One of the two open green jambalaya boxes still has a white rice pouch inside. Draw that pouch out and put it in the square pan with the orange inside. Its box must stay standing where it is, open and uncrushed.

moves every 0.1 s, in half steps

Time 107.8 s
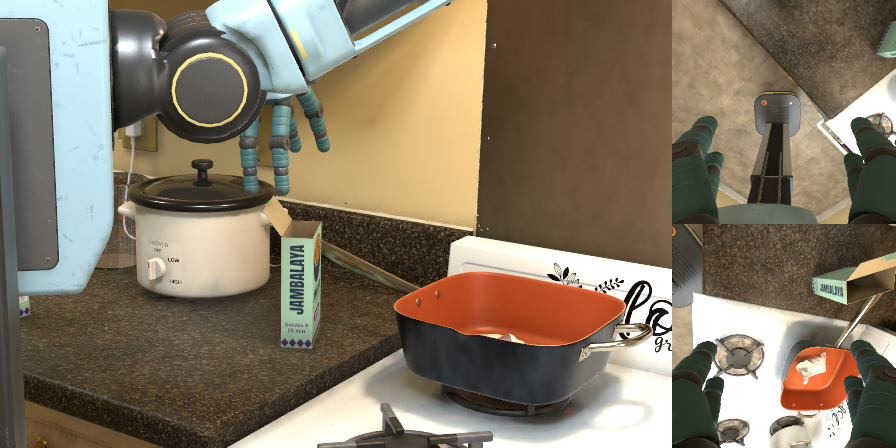C514 R487554549516597516532479592112t519434631i519566631m481566631r481434631e531490486 L412522544500600500598500521112t519566631i519434631m481434631r481566631e352475496

hold
hold
hold
hold
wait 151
done
